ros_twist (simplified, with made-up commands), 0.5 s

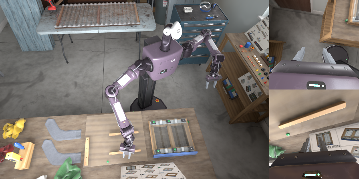R 530 -575 98, 33 -27 -90, 59 81 -3, 30. L 355 387 204, 35 -12 -93, -34 -94 -1, 62. Base. Camera 802 -670 1404, -50 28 -82, 46 89 2

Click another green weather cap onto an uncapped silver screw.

right_twist: {linear: {x: -0.074, y: -0.218, z: -0.007}, angular: {x: -0.05, y: -0.11, z: -0.44}}
right_gripper: {position: 0.030}
left_twist: {linear: {x: 0.000, y: -0.001, z: 0.000}, angular: {x: 0.00, y: 0.00, z: 0.00}}
left_gripper: {position: 0.062}
cmd_vel: {linear: {x: 0.000, y: 0.000}, angular: {z: 0.000}}
